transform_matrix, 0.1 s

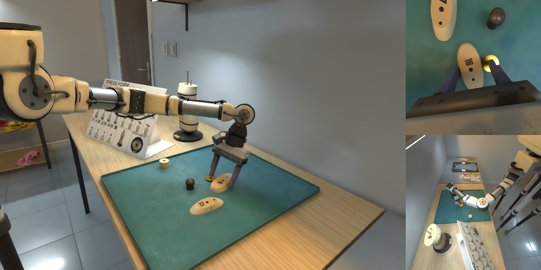R 720 -27 26, -33 3 -94, -29 95 13, 68. Base. Camera 280 -532 447, 54 76 -37, 82 -57 2
matrix: -0.898 -0.294 -0.328 0.720 -0.320 0.947 0.026 -0.027 0.303 0.128 -0.944 0.026; gripper: 0.068
base: 0.000 0.000 0.000

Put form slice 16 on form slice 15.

matrix: -0.764 -0.297 -0.572 0.719 -0.256 0.954 -0.153 -0.023 0.592 0.030 -0.806 0.022
